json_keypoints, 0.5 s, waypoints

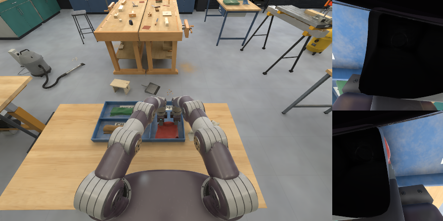R 561 -77 836, -9 -2 -100, 100 1 -9, 4. L 555 39 837, -10 2 -100, -100 0 10, 5. Base. Head 0 52. Camera 20 0 1689, 61 0 -79, 0 -100 0
{"right": {"points": [571.2, -75.0, 955.3, 548.7, -77.6, 836.8, 572.4, -77.3, 834.7]}, "left": {"points": [566.8, 36.7, 956.6, 542.6, 39.2, 838.4, 567.8, 39.3, 836.0]}, "base": [0.0, 0.0, 0.000], "head": [0.000, 0.909]}

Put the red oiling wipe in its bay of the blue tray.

{"right": {"points": [576.3, -75.0, 950.8, 554.9, -77.5, 832.3, 574.8, -77.3, 830.4]}, "left": {"points": [572.4, 37.6, 952.3, 550.3, 39.8, 833.9, 570.2, 39.8, 831.9]}}
